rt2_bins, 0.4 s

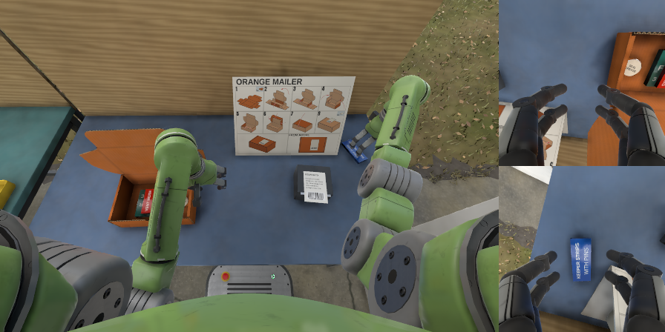R 566 -446 855, -1 1 -100, -42 91 1, 73, tips 19 -44 146, 18 45 146, -18 44 146, -18 -44 146. L 380 122 925, 21 -7 -97, -4 100 -8, 45, tips 19 31 146, 18 -30 147, -18 -31 147, -18 30 147. Base. Head 0 60. Camera 100 -2 1514, 50 0 -87, 0 -100 0

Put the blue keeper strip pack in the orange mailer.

0 131 126 111 128 128 128 108 128 128 128 128 128 128 128 128 128 128 128 128 128 128 128 128 128 128 164 128 128 128 128 128 128 128 128 128 128 128 128 128 128 128 128 128
